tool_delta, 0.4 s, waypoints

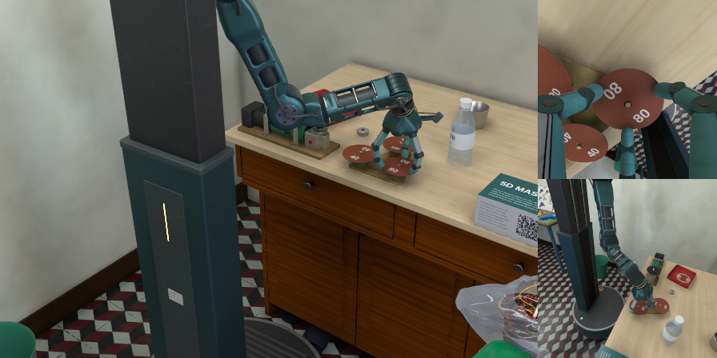R 305 959 1666, 0 100 0, -44 0 -90, 75, tips 0 -43 153, 41 23 153, -41 24 153. Base. Camera 1014, -2 51 86, 100 3 0

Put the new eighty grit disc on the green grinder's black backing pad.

R492498460502501498485t500503500i494496499m507496499 B500500500
